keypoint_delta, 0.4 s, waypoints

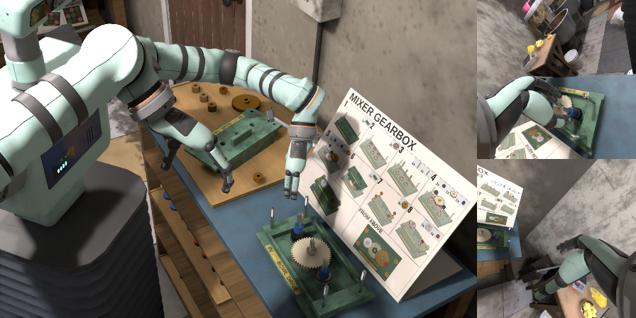R -63 537 589, 0 100 0, 93 0 -37, 81, tips 13 -10 103, 18 89 104, 3 90 105. L 119 853 889, 1 100 1, 15 -1 99, 35, tips 13 -15 104, 20 -63 105, 6 -64 105. Base. Camera 1848, 0 65 76, 100 0 0

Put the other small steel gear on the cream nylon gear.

R500500502500499499500499499 L431496631490500504505499494t500500500i500500500m500500500 B500500500
